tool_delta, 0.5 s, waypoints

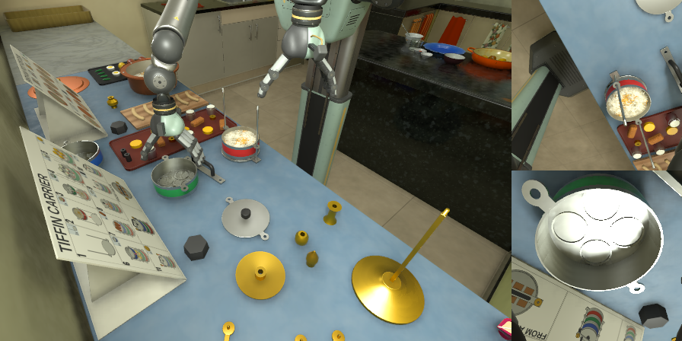R -240 503 610, -1 99 -17, 100 0 -3, 126, tips 0 -86 139, 23 84 141, 0 84 141, -23 84 141. L 104 275 596, 0 100 1, -98 0 -18, 126, tips 0 86 139, 23 -84 140, 0 -84 140, -23 -84 140. Base. Camera 1456, 1 67 75, 100 -2 0

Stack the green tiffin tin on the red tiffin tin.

R491503537500499501500t500501500i500500500m500500500r500500500 L500500500500500500500t500500499i500499500m500500500r500500500
